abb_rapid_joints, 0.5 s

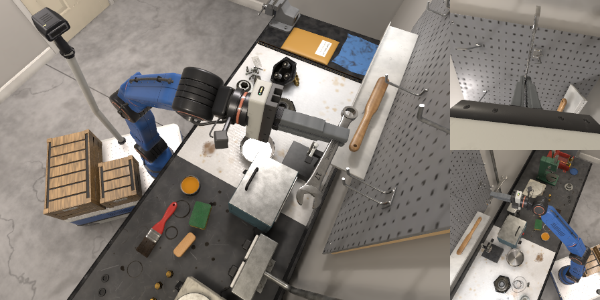R joints 54 10 43 30 41 -114, 794 -644 616, 82 -57 -1, 0 1 -100, 5. Camera 556 -807 1025, 8 42 -90, 97 -25 -3
MoveAbsJ [54.3,10.2,43.2,30.4,41.1,-113.6], vmax, fine, tool0;
g_MoveTo 4.7;

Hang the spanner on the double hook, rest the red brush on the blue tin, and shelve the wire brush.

MoveAbsJ [54.3,10.9,42.4,30.4,41.0,-113.6], vmax, fine, tool0;
g_MoveTo 0.0;
